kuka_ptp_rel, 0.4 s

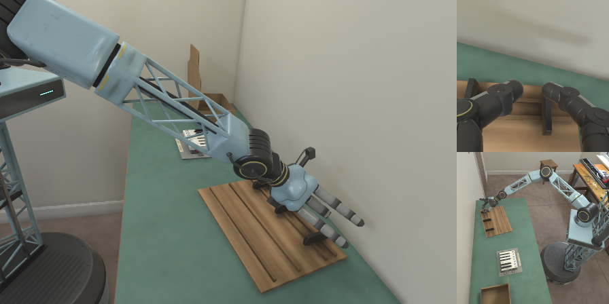R joints 32 73 48 75 -32 8 54, 1045 20 111, 66 39 -64, 58 -81 11, 22, tips 0 -24 176, 30 119 162, 0 21 178, -30 124 157. Torso joints 580. Base. Camera 879 -593 555, -12 87 -47, 98 18 10

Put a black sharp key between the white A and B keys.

PTP_REL {A1 2.42, A2 5.60, A3 4.70, A4 -4.99, A5 -4.49, A6 4.01, A7 -2.46}
GRIP(21.9)
